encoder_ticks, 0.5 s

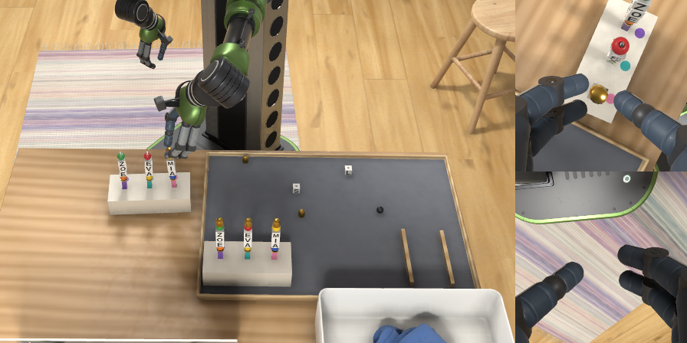R joints -20 -12 37 14 -63 10, 73 -199 641, 0 -1 -100, 100 0 0, 27, tips 0 -23 145, 12 22 147, -12 22 147. L joints 30 18 73 42 -113 32, 560 360 986, 37 -20 -91, -48 -88 0, 20, tips 0 19 145, 12 -18 147, -12 -18 146. Torso joints 819. Base. Camera 1330 1181 2102, -54 -42 -73, -63 78 2
1815,1911,2464,2209,1327,2157,27,0,-23,145,12,22,147,-12,22,147,2387,2253,2880,2523,764,2409,20,0,19,145,12,-18,147,-12,-18,146,819,0,0,2048

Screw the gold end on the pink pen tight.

1816,1911,2464,2208,1327,2156,27,0,-23,146,12,21,147,-12,21,147,2386,2234,2903,2540,797,2457,16,0,16,145,12,-16,146,-12,-16,146,819,0,0,2048
